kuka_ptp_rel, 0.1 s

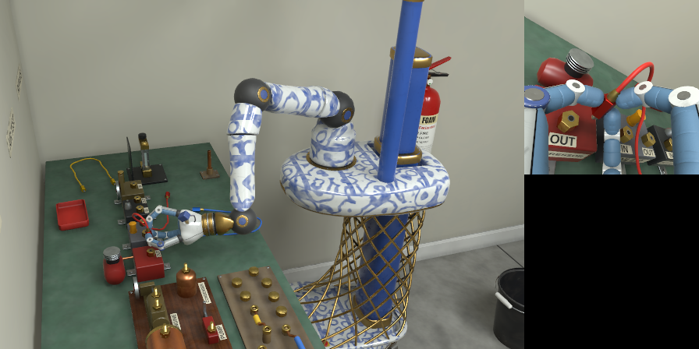R joints -22 65 25 97 43 -84 51, 653 268 926, 98 -16 -13, -14 -98 15, 14, tips 0 -17 132, 12 7 131, -12 7 131. Torso joints 558. Base. Camera 641 1475 1750, -21 -85 -48, -97 22 2

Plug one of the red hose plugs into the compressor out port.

PTP_REL {A1 -0.93, A2 1.22, A3 0.19, A4 -2.25, A5 0.69, A6 -0.87, A7 -0.08}
GRIP(0.0)
